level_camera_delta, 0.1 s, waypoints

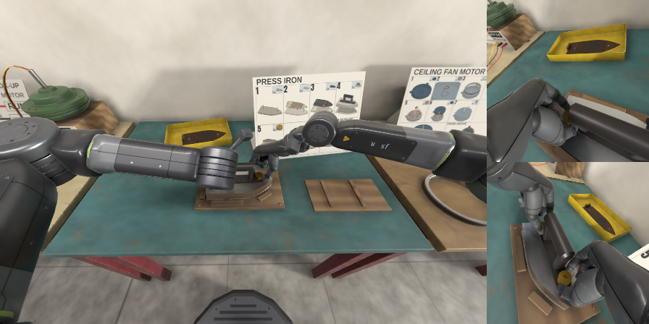R 52 409 326, -19 95 -24, -78 0 63, 9, tips 15 31 124, 15 66 125, 7 44 72, -10 40 64, -21 39 58. L -83 407 316, 19 95 23, 77 0 -63, 9, tips 14 -31 124, 15 -66 125, 6 -44 71, -9 -40 63, -21 -39 57. Base. Head 0 37. Camera 480, 0 73 68, 100 0 0

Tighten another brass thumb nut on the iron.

R500499499501518499491t501513496i501487497m500500497r500500497l501500497 L499501499499534501491t501490497i502513496m500500497r500500497l501499498 B500500500
